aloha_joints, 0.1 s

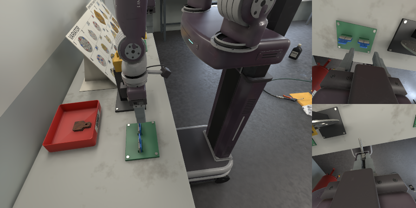R joints -19 14 -6 148 0 24 20, 285 -109 1062, 0 0 -100, -1 -100 0, 12. L joints 12 24 36 110 -1 10 -11, 354 253 923, 0 0 -100, 0 -100 0, 56. Torso joints 789. Base. Camera 330 632 1303, -5 -73 -68, -99 11 -4
[0.210, 0.415, 0.629, 1.922, -0.023, 0.179, -0.188, 0.59, -0.339, 0.240, -0.096, 2.579, 0.003, 0.418, 0.351, 0.13, 0.789, 0.000, 0.000, 0.000]

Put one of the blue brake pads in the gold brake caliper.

[0.210, 0.426, 0.632, 1.913, -0.025, 0.175, -0.185, 0.59, -0.339, 0.241, -0.097, 2.578, 0.003, 0.419, 0.350, 0.00, 0.789, 0.000, 0.000, 0.000]
